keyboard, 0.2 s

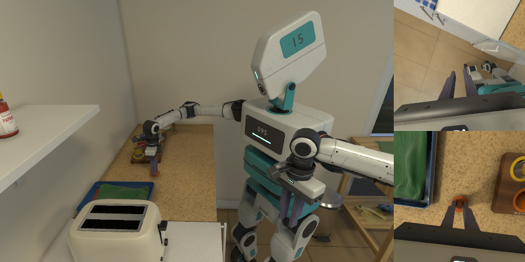R -241 704 930, -5 100 0, 4 1 100, 22. L 257 532 461, 0 100 0, -49 0 87, 24. Base. Camera 729, -1 45 89, 100 3 0

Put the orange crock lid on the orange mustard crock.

R> x11
